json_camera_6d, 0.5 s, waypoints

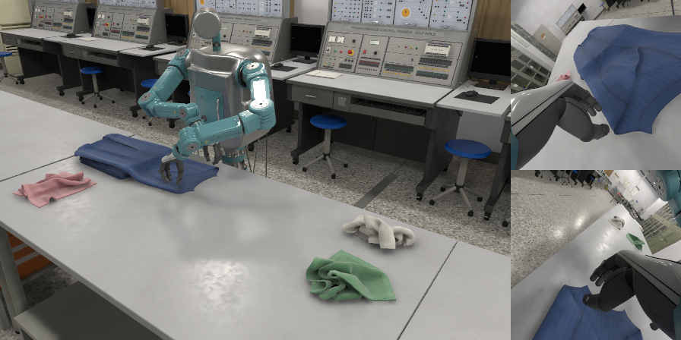R -183 -43 1830, 2 91 41, 77 25 -59, 28, tips 15 25 124, 21 69 125, 4 69 125. L -314 37 1668, -2 90 44, 85 24 -47, 29, tips 15 -25 124, 21 -68 125, 4 -69 125. Base. Camera 1598, 0 -91 -42
{"right": {"position": [-0.183, -0.043, 1.830], "rotation": [0.643, -0.324, 0.694, 0.766, 0.246, -0.594], "gripper": 0.028, "thumb": [0.015, 0.025, 0.124], "index": [0.021, 0.069, 0.125], "middle": [0.004, 0.069, 0.125]}, "left": {"position": [-0.314, 0.037, 1.668], "rotation": [0.525, -0.363, 0.770, 0.851, 0.242, -0.466], "gripper": 0.029, "thumb": [0.015, -0.025, 0.124], "index": [0.021, -0.068, 0.125], "middle": [0.004, -0.069, 0.125]}, "base": [0.000, 0.000, 0.000]}

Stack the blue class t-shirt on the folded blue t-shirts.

{"right": {"position": [-0.184, -0.017, 1.871], "rotation": [0.612, -0.336, 0.716, 0.790, 0.230, -0.568], "gripper": 0.029, "thumb": [0.015, 0.025, 0.124], "index": [0.021, 0.069, 0.125], "middle": [0.004, 0.068, 0.126]}, "left": {"position": [-0.309, 0.067, 1.694], "rotation": [0.550, -0.356, 0.755, 0.835, 0.252, -0.489], "gripper": 0.029, "thumb": [0.015, -0.025, 0.124], "index": [0.021, -0.069, 0.125], "middle": [0.004, -0.069, 0.125]}, "base": [0.000, 0.000, 0.000]}
